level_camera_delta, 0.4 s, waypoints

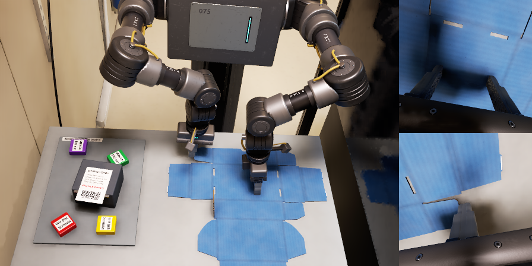R 37 1167 904, -8 100 0, -100 -8 0, 0. L 239 1176 812, 11 99 0, 0 0 -100, 76. Base. Camera 1191, 4 76 65, 100 -5 0

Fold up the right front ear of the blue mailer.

R525467498500500499500 L500507500500500500500 B500500500
